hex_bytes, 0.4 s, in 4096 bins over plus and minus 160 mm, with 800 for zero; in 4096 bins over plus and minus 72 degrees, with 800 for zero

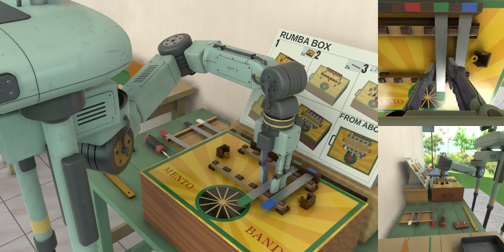R 187 546 702, 0 100 0, 65 0 -76, 28. Base. Camera 737, 0 50 87, 100 0 0

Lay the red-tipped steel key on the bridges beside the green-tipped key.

811804768800800800C1A800800800
